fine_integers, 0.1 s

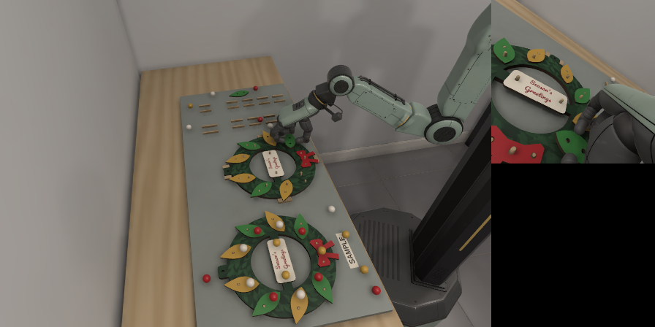R 531 96 895, 3 0 -100, 97 25 3, 18, tips 23 30 129, 23 82 130, 8 53 78, -14 50 69. Base. Camera 410 901 1636, 23 -65 -72, -95 -30 -3
53052,9581,89547,19060,24700,315,1808,2306,3038,12862,2280,8171,13023,814,5340,7787,-1369,5044,6888,0,0,0

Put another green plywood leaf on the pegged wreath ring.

53061,9568,89228,19070,24688,317,271,2310,3309,12704,2285,7781,12885,813,5342,7779,-1365,4969,6944,-2,0,-1
